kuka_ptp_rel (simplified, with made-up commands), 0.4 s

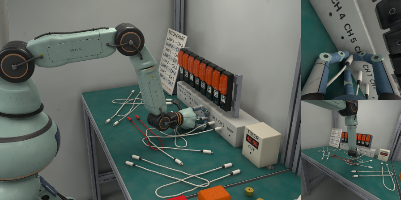R joints 6 70 91 -20 -66 64, 694 -5 34, 95 21 -22, 29 -82 50, 12, tips 0 -14 144, 6 11 138, -15 -4 142. Torso joints 280. Base. Camera 23 -1136 681, 32 86 -40, 94 -35 -2

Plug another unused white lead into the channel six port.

PTP_REL {A1 0.72, A2 -5.12, A3 4.70, A4 -2.30, A5 8.41, A6 2.83}
GRIP(16.4)
SET_index({index_x 2.7, index_y 0.9, index_z 1.3})
SET_middle({middle_x 0.1, middle_y -1.5, middle_z 0.1})
